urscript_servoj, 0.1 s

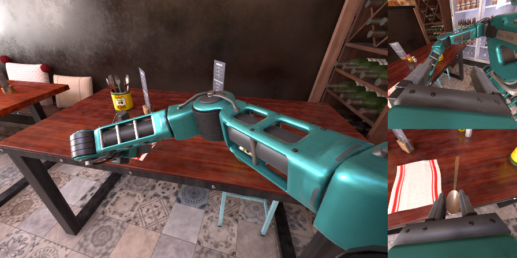R joints 84 9 -103 69 -137 102 111, 598 -154 849, 44 -67 -60, -78 -61 11, 33. L joints 45 35 -12 110 -55 85 -56, 372 105 1100, -21 -96 -19, -91 26 -32, 94. Torso joints 118. Camera 115 -48 1214, 71 -46 -53, -54 -84 0
servoj([1.4732, 0.1567, -1.8010, 1.2100, -2.3828, 1.7724, 1.9438]) # right
rq_move(164) # right
servoj([0.7812, 0.6188, -0.2057, 1.9129, -0.9600, 1.4898, -0.9785]) # left
rq_move(0) # left
set_torso([0.118])

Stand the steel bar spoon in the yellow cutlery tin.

servoj([1.5896, 0.2235, -1.8009, 1.3271, -2.2971, 1.8230, 1.6781]) # right
rq_move(255) # right
